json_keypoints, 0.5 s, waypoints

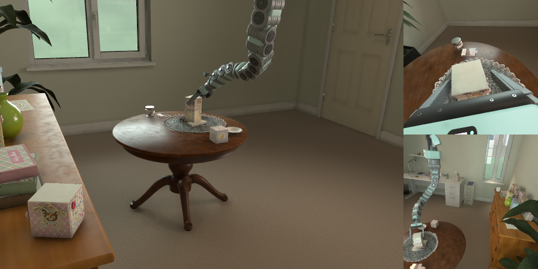R 657 -324 669, 72 -10 -68, -13 -99 1, 110. Base. Camera -429 1678 1233, 43 -84 -33, -89 -46 3
{"arm": {"points": [570.6, -312.5, 751.1, 665.5, -260.1, 668.2, 649.0, -388.8, 669.5]}, "base": [0.0, 0.0, 0.000]}

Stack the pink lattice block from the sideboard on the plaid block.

{"arm": {"points": [514.2, -299.1, 936.3, 609.2, -246.3, 853.8, 593.1, -375.1, 854.9]}, "base": [0.0, 0.1, 0.000]}
